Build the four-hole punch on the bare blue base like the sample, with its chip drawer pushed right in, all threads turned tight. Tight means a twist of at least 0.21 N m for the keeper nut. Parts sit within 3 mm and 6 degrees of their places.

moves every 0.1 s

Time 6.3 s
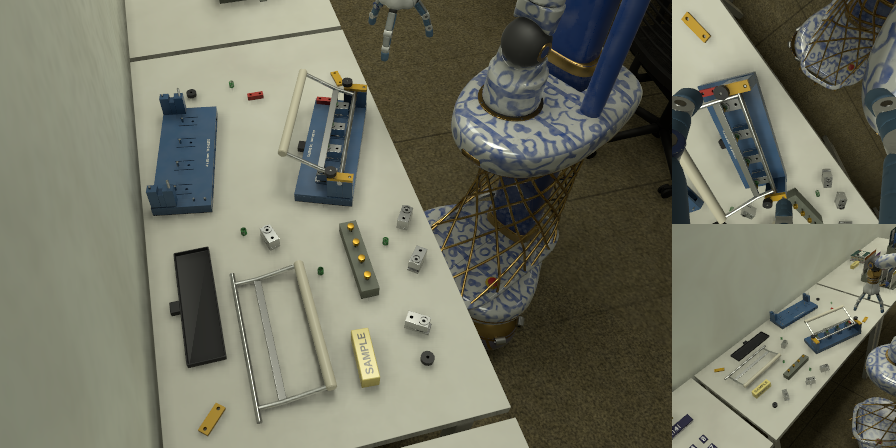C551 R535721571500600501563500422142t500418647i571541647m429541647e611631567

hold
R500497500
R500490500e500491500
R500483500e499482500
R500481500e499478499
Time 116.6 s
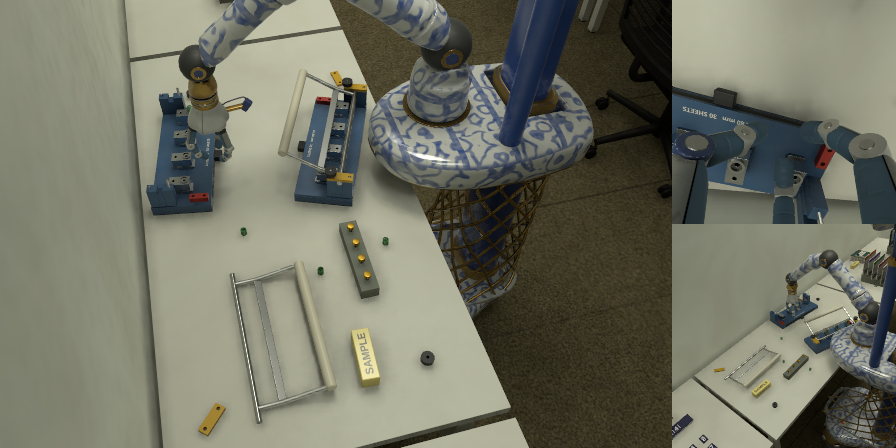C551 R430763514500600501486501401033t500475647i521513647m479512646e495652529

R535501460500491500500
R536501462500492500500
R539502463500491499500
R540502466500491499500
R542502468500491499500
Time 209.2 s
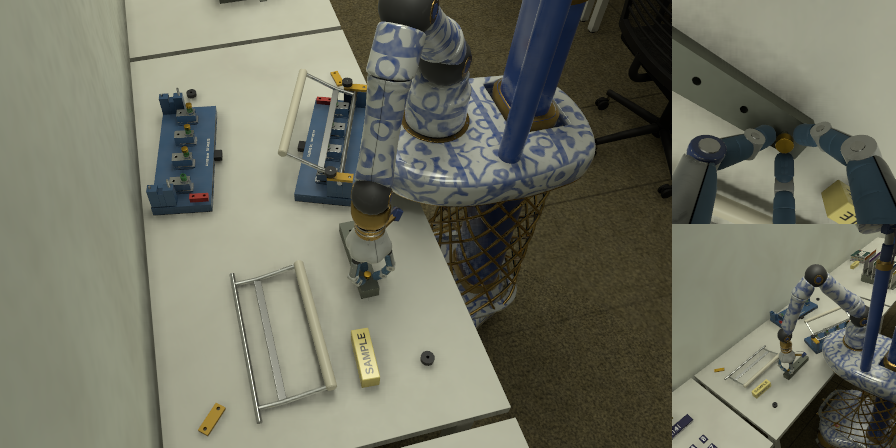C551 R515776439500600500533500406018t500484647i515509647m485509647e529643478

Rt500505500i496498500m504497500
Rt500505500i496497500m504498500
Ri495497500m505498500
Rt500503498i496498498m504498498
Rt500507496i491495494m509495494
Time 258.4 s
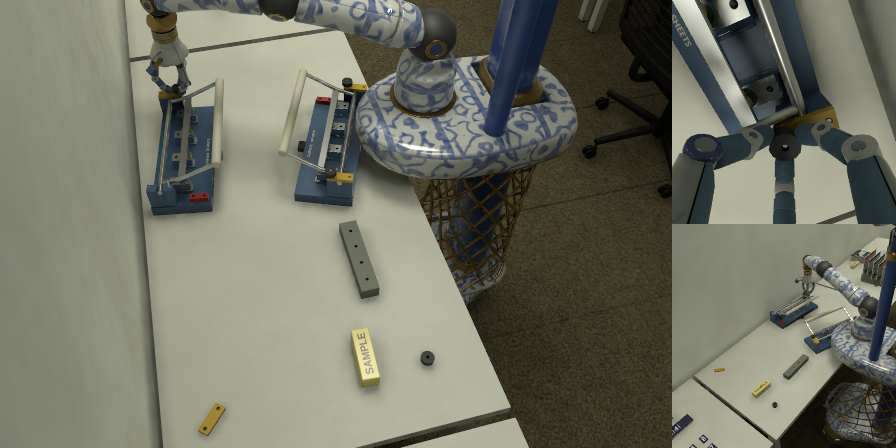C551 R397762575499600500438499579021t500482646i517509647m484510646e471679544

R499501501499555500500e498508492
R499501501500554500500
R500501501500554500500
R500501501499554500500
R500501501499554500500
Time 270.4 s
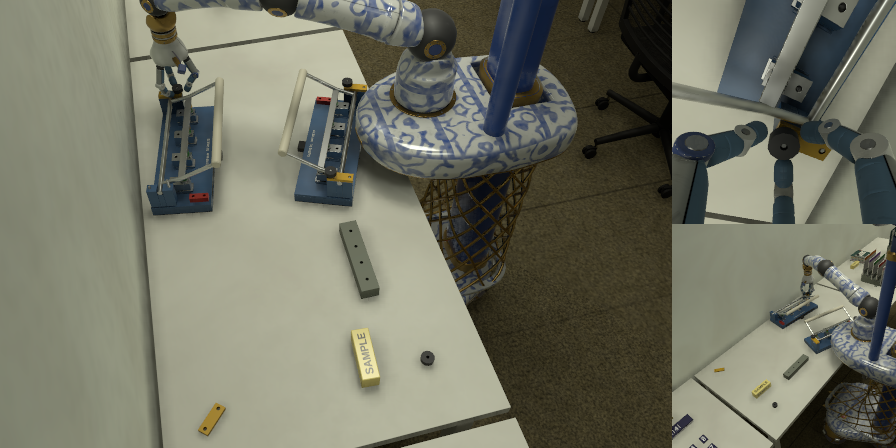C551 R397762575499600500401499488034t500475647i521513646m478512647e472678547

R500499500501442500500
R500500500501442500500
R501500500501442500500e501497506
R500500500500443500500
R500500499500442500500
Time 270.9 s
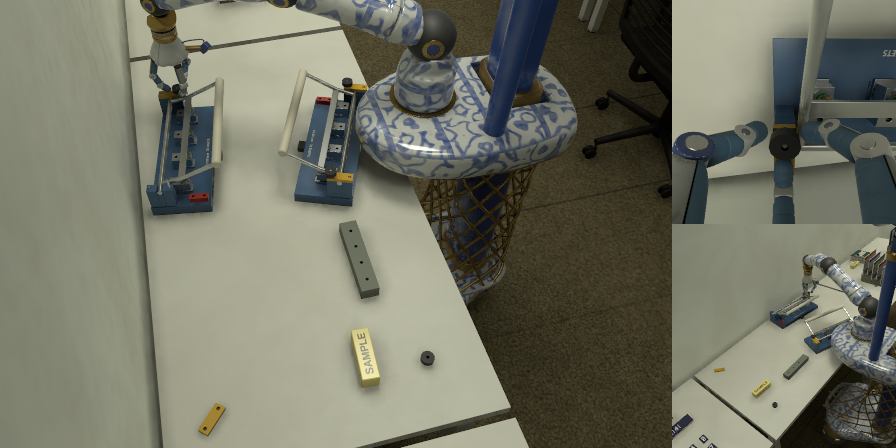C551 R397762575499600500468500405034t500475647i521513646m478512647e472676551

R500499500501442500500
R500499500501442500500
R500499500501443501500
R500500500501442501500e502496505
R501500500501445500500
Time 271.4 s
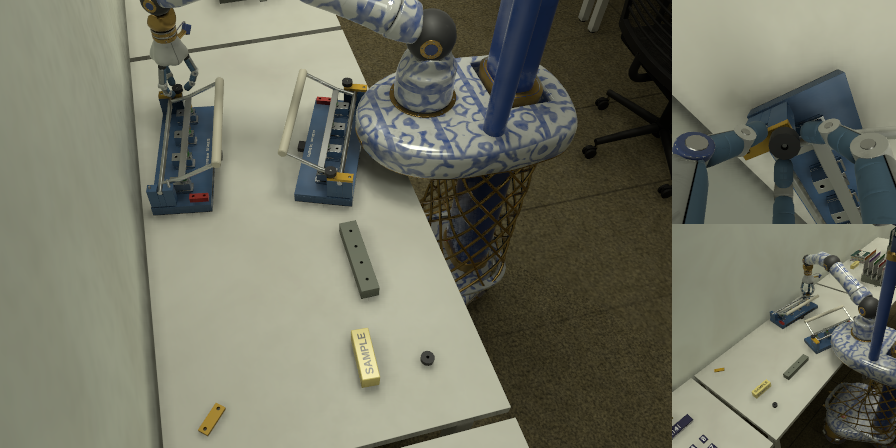C551 R397762575499600501571501430034t500475647i521513646m478512647e473674556

R500500500500466500500
R500500501500490500500
R500500500500499500500
hold
Rt500503500i498499500m503499500
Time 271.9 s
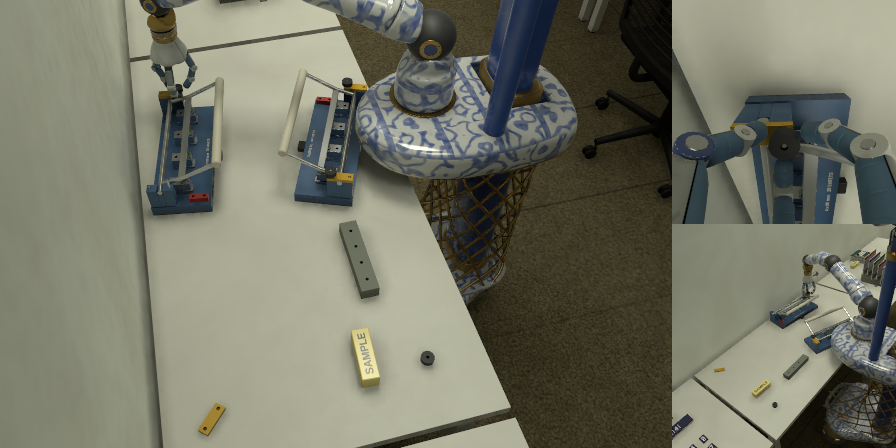C551 R397762575499600500589501454034t500475647i521513646m478512647e474674558

Rt500505500i496497500m505498500
Rt500505500
Rt500505500i496497500m505497500
Rt500501500i496498500
Rt500503499i497498499m504497498
Rt500506497i493496496m508495495
Rt500509496i491495495m510494494
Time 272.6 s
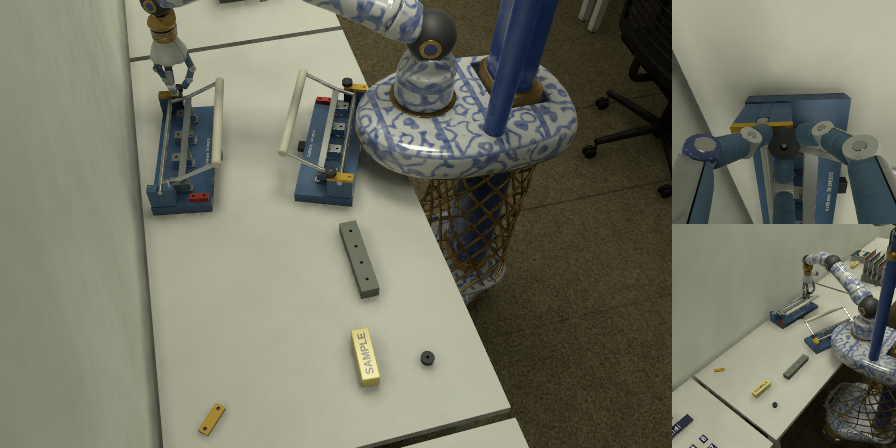C551 R397762575499600500589501454023t500480647i517509647m483510647e474674558

R500499500500504500500
R500499500500525500500t500507497i492496496m509495496
R501499500499547500500
R501499500499556500500t500507497i491496496m509493496
R500499500499558500500t500509496i489496495m510492494
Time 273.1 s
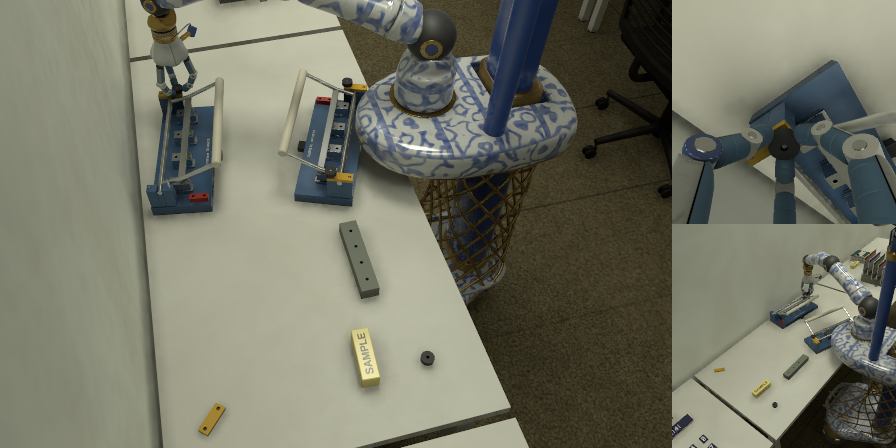C551 R397762575499600500537501407022t500481646i517508646m484510646e473674555

R500499500499559499500i488495494m512491493
R500499500499558499500t500510496i487495494e498505488
R500499500500558500500
R500499500500558500500m512490493
R500499501499558500500i487496494
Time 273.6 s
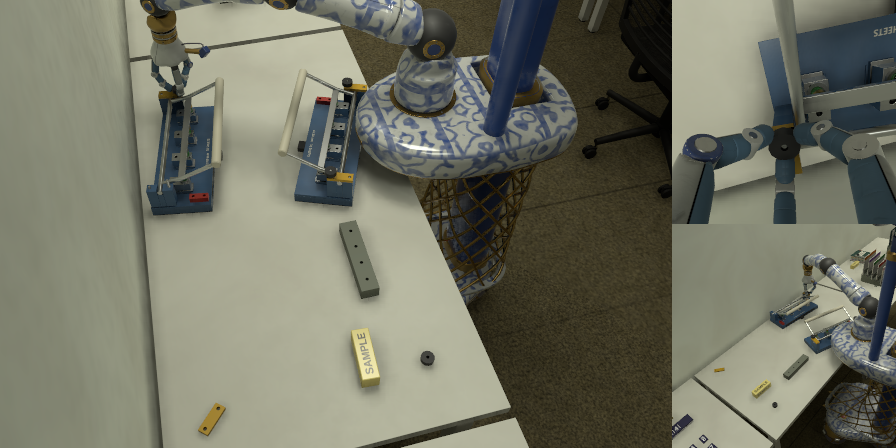C551 R397762575499600501433500426021t500482646i517508646m484510646e472676550

R500499501499558500500
R500499500499558500500
R500499501499559500500
R500499501499559500500e498506491
R500500501499558500500
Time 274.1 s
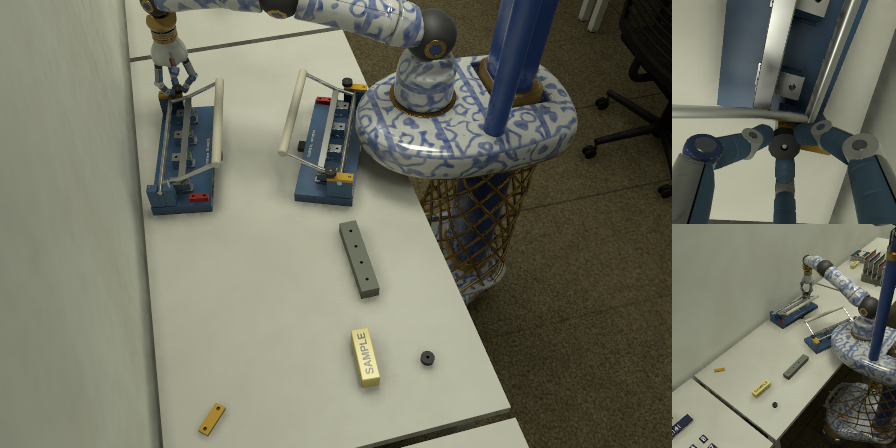C551 R397762575499600500404499528021t500481646i517508646m484510646e471679546

R500500501499558500500i486497493m511490493
R500499501499559500500
R500499501499559500500
R501500501500558500500
R501499501500558500500e498506492
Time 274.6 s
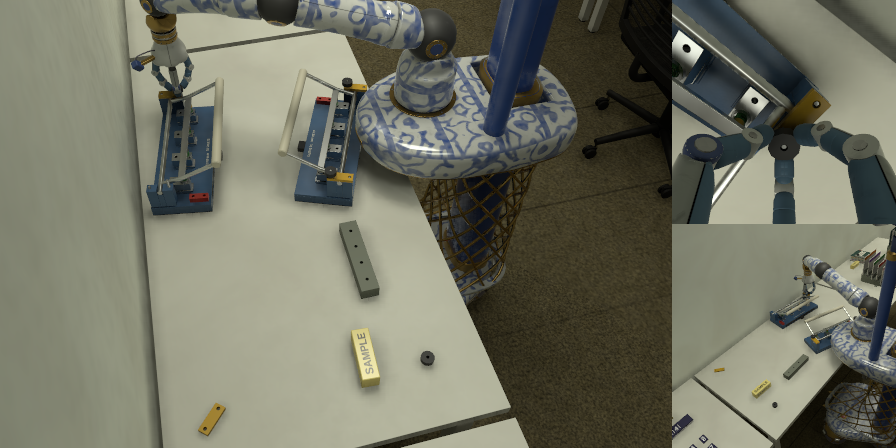C551 R397762575499600500473499596021t500481646i516509646m484510646e471681542

R501499501499558500500
R501500501499558500500
R501500500499559500500t500510495i487497494
R501499500499559500500
R501499500499558499500e500507494
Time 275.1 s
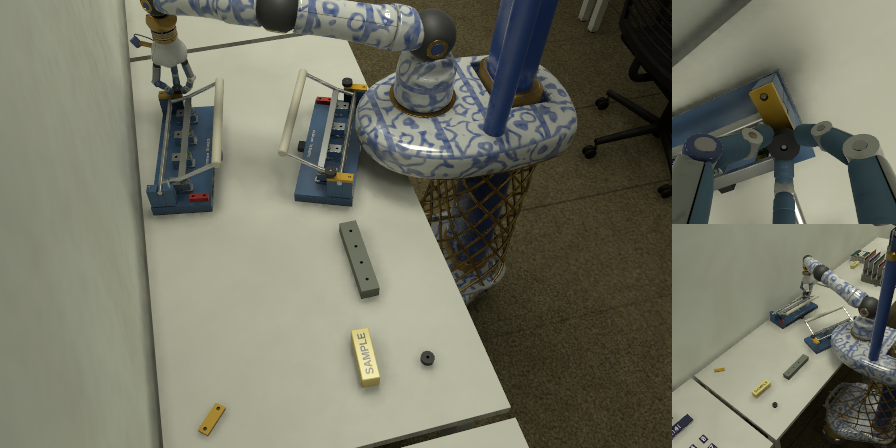C551 R397762575499600500576501566021t500481646i516509645m484510646e470684540

R501499500499557499500
R501499500500554500500
R501499500500534500500
R501499500500512500500
hold
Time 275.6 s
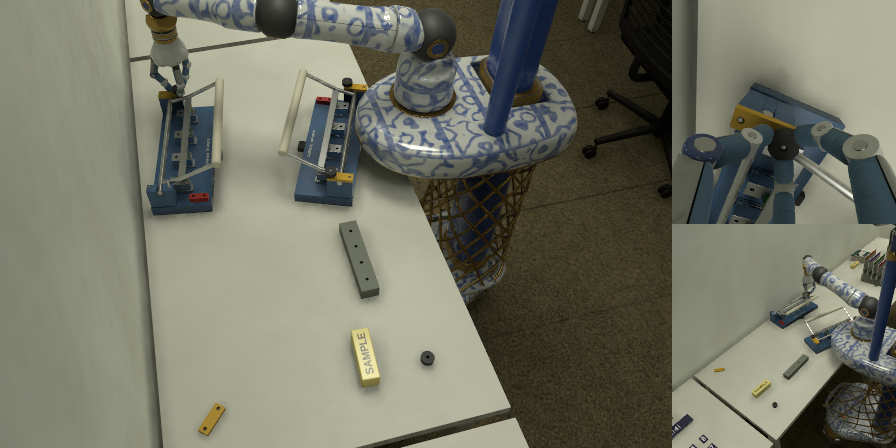C551 R397762575499600500600501497021t500481646i516509645m484509646e470686538

Rt500509496i489499496m510491494
Rt500507497i491499497m508493496
Rt500502499i497500499m503498499
Rt500499500i501500500m500501500
Rt500499500m499501500
Rt500499500i501501500m498501500
Rt500498500i502501500
Rt500498500i502502500m498501500
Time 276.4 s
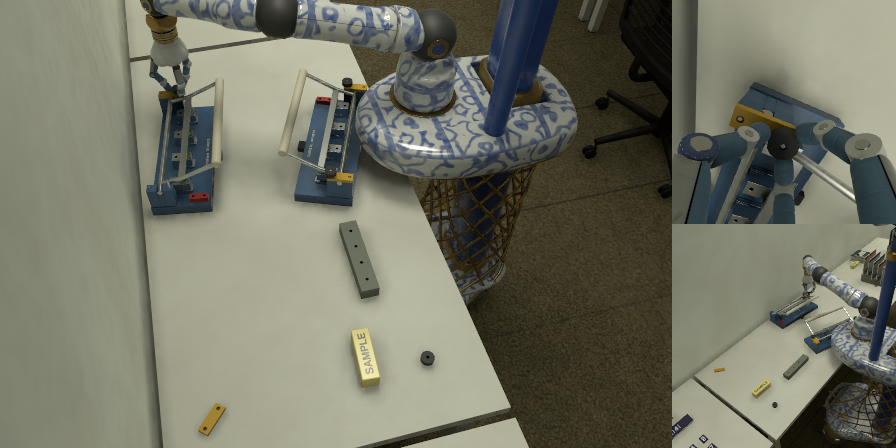C551 R397762575499600501600501497028t500477647i519510646m481511647e470686538

R500500500
Rt500499500m498501500
Rt500499500i502501500
R500500500500496500500t500499500
R500500500500475500500t500499500i502501501m499501500
R500499500501453500500t500499500e499498503
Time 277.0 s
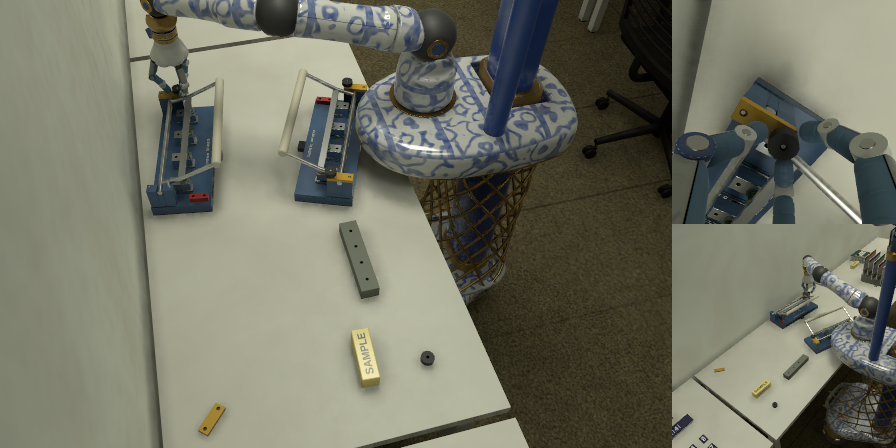C551 R397762575499600500597501524033t500476647i521512646m479512647e470685539

R500499500501444500500
R500500500501442500500
R500500500501442500500
R501499500500442500500
R501500500500442500500e501496503
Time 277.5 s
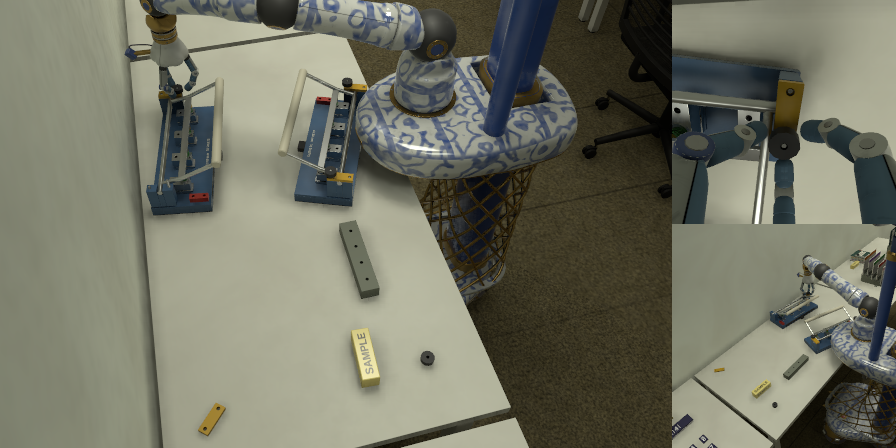C551 R397762575499600500521500598034t500475647i522512647m479513647e470683541

R500500501501442500500
R500500500501442500500
R500499501501441500500
R500499501501441500500
R500499500500442500500
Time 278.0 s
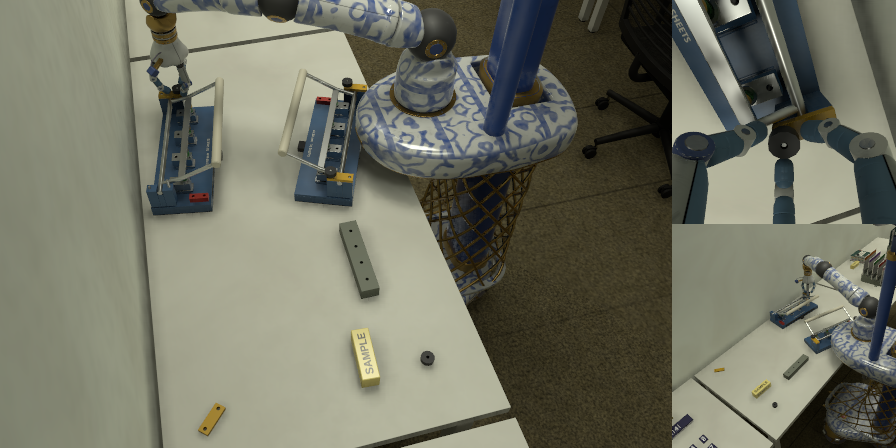C551 R397762575499600501421499562034t500475647i522512647m479513647e471680544

R500500500500441500500e501497506
R500500500501441500500
R500499499501442500500
R500499500500442500500
R500500500500442500500
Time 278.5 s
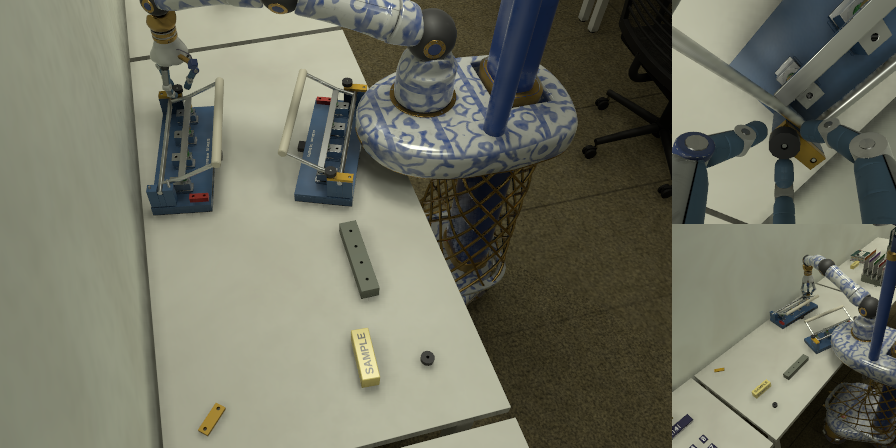C551 R397762575499600500410499456034t500475647i522512647m479513647e472677548

R500500500501442500500
R500499500501442500500e501498505
R500499500501442501500
R500500500501442500500
R501500500501441500500
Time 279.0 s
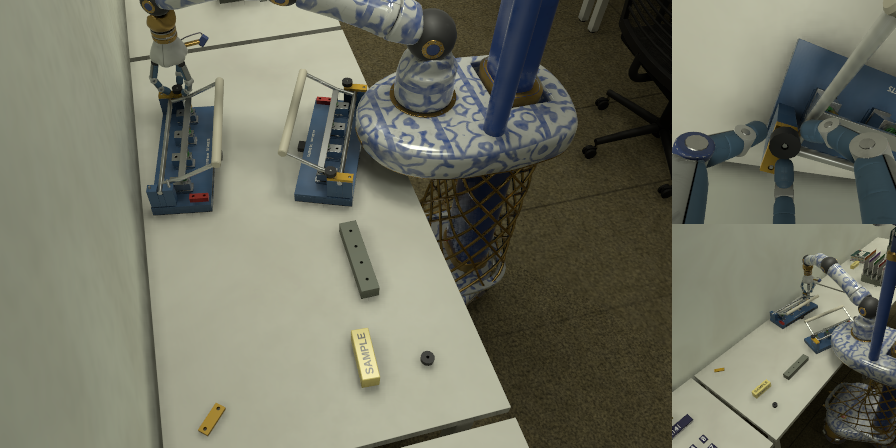C551 R397762575499600501501501400034t500475647i522512647m479513647e473676552

R500500500500442500500
R500499500501442500500
R500500500501442500500e501499506
R500500500500446500500
R500500500500466500500
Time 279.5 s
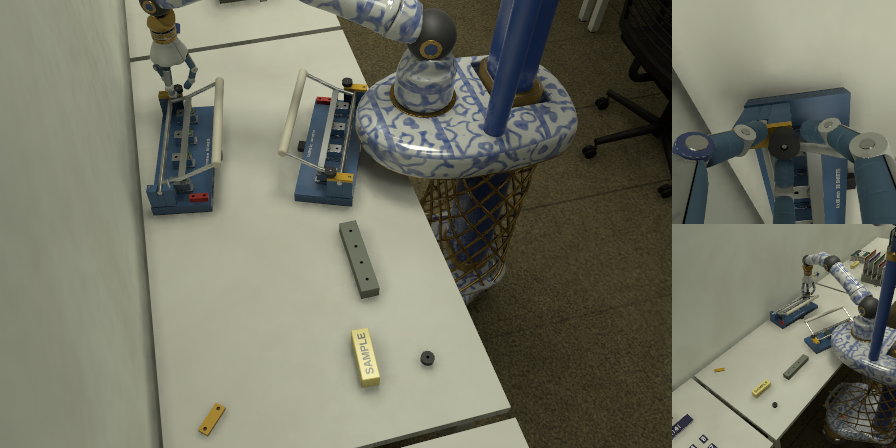C551 R397762575500600500584501445034t500475647i522512647m479513647e473675557

R500499500500489501500
hold
hold
Rt500503500i497499500m502498500
Rt500505500i495497500m504497500
Rt500505500i495497500
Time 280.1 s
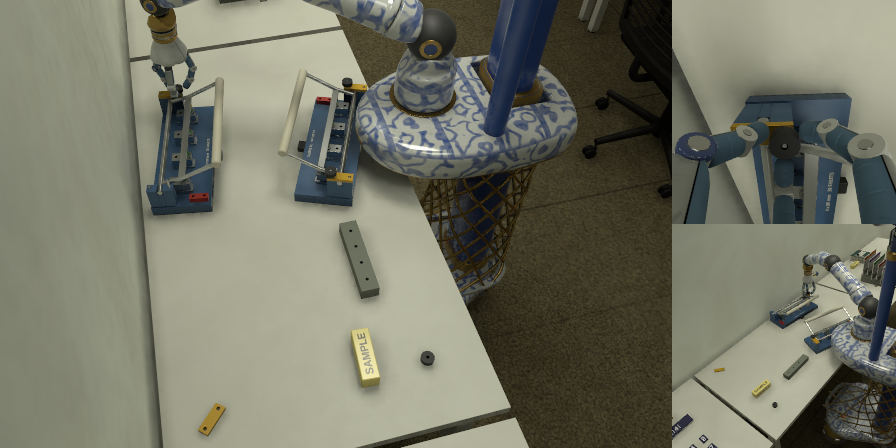C551 R397762575499600500589501454030t500478647i520511647m480511647e474674557

Rt500505500i495497500m505498500
Rt500501499i498499499m501500499
Rt500504498i493497497m506497497
Rt500508496i488494494m511494494
Rt500510495i486492492m514492493
R500500500500504500500
R500499501500524500500t500509496
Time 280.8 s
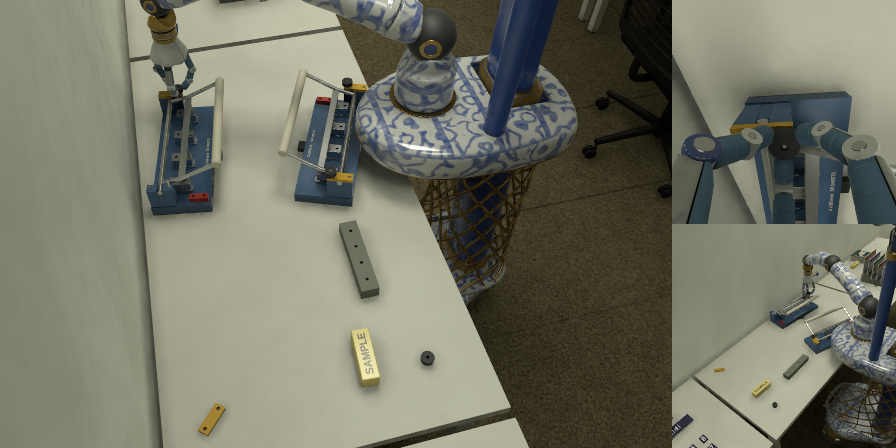C551 R397762575499600500585501447022t500482645i517509646m483510646e473674557

R500499501500547500500
R501499500499557500500
R501499500499558500500
R500499501499558499500e497506490
R500499500499559499500
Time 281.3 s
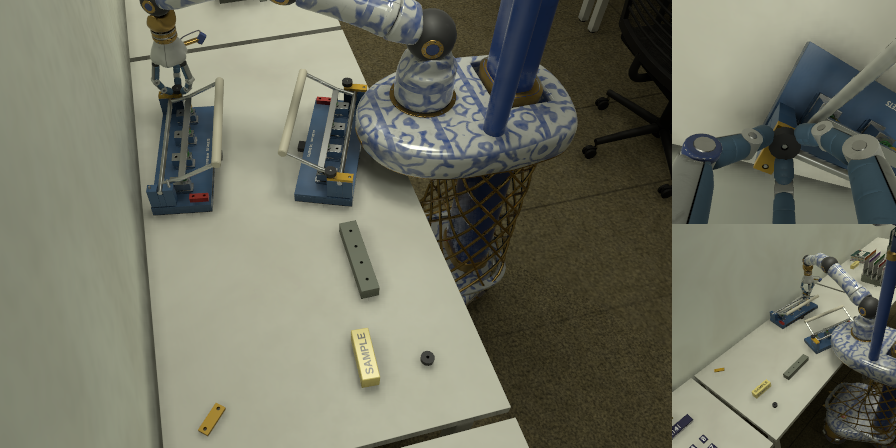C551 R397762575499600500493500400022t500482646i517509646m483510646e473675553

R501499500499558500500
R501500500499558500500
R500500500499558500500
R500499500499557500500
R501499500499558499500e498506490
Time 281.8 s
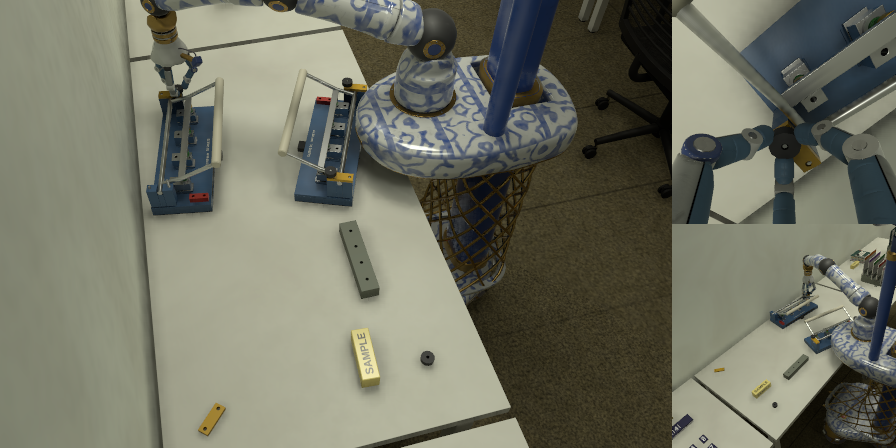C551 R397762575499600500412499452022t500482646i517509646m484510646e472677549

R500500500499558499500
R500500500500559500500
R501499500500558500500i485494493m511492494
R500500500499558500500
R500500500499558500500
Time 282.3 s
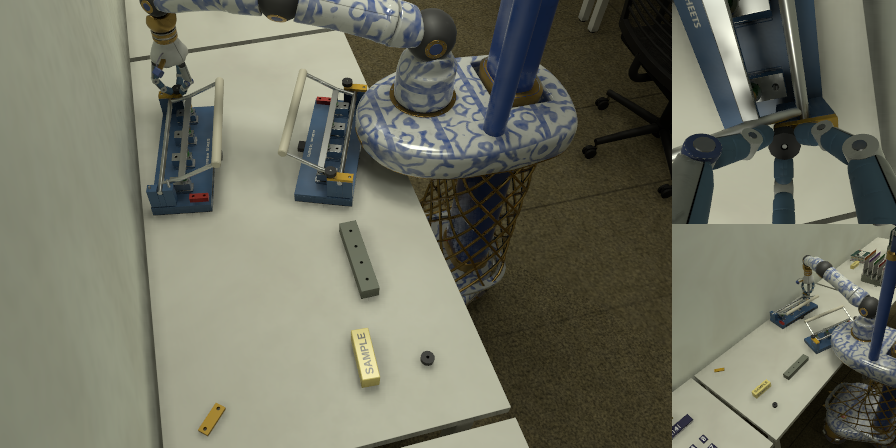C551 R397762575499600501419499559022t500482646i517509646m484509646e471680544

R500499500499558500500
R500499500499559500500e499506492
R500500500499558500500
R500500500500558500500
R500499501500558500500
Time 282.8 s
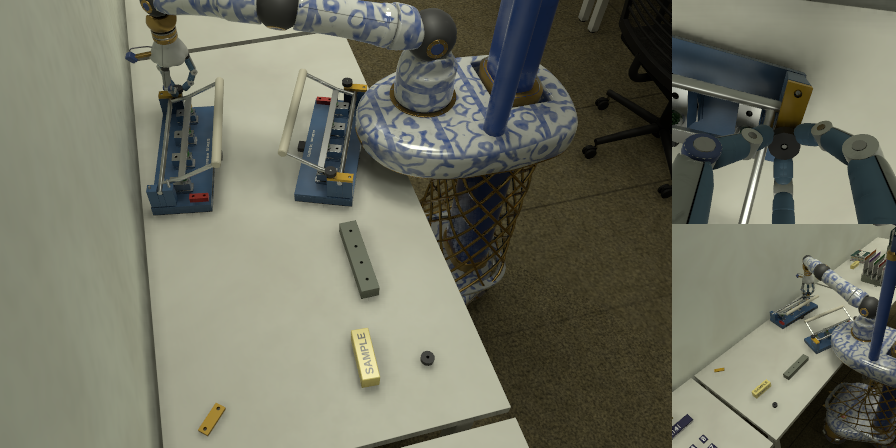C551 R397762575499600500528500596022t500482646i517509646m483509646e470683541

R500500501499559500500
R500500500499559500500e499507494
R500499500500558500500
R500500500500557500500
R500500501499554500500
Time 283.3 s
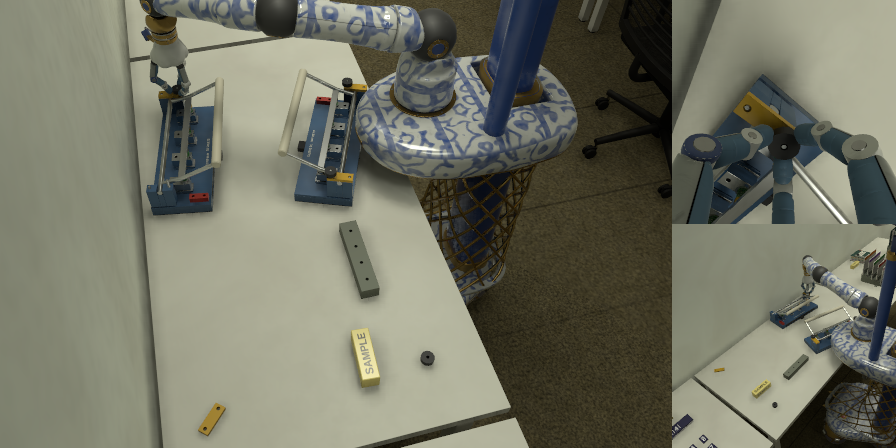C551 R397762575499600500599501517022t500481646i517509646m483509646e470686538

R500499501499534500500
R500499501500511500500
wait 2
Rt500507497i490495495m509495496
Rt500502499i497498499m503498499
Rt500499500i501500500m499500500
R500500500t500499500i501501500m499500500
Rt500498500i502501500m499501500
